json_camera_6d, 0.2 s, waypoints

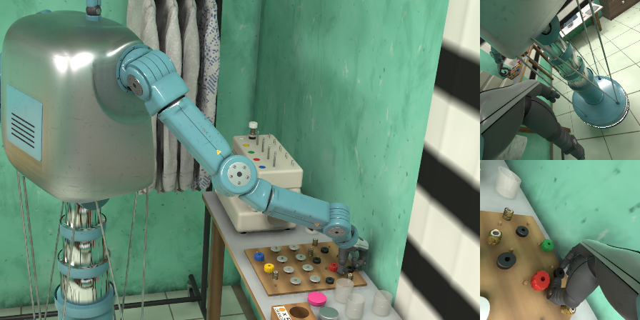R 294 299 1854, -6 92 39, 76 -22 62, 11, tips 18 28 106, 18 66 108, 6 43 73. L -517 34 2172, -13 88 45, -61 -43 67, 96, tips 15 12 123, 21 -106 124, 4 -106 125. Base. Camera 1752, 6 -92 -40
{"right": {"position": [0.294, 0.299, 1.854], "rotation": [-0.652, -0.334, 0.681, 0.756, -0.217, 0.618], "gripper": 0.011, "thumb": [0.018, 0.028, 0.106], "index": [0.018, 0.066, 0.108], "middle": [0.006, 0.043, 0.073]}, "left": {"position": [-0.517, 0.034, 2.172], "rotation": [-0.781, 0.188, -0.595, -0.611, -0.428, 0.666], "gripper": 0.096, "thumb": [0.015, 0.012, 0.123], "index": [0.021, -0.106, 0.124], "middle": [0.004, -0.106, 0.125]}, "base": [0.000, 0.000, 0.000]}

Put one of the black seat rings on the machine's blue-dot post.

{"right": {"position": [0.293, 0.299, 1.853], "rotation": [-0.651, -0.335, 0.681, 0.756, -0.216, 0.617], "gripper": 0.014, "thumb": [0.018, 0.027, 0.107], "index": [0.018, 0.067, 0.108], "middle": [0.006, 0.043, 0.074]}, "left": {"position": [-0.517, 0.034, 2.172], "rotation": [-0.781, 0.189, -0.595, -0.611, -0.428, 0.666], "gripper": 0.096, "thumb": [0.015, 0.012, 0.123], "index": [0.021, -0.106, 0.124], "middle": [0.004, -0.106, 0.125]}, "base": [0.000, 0.000, 0.000]}
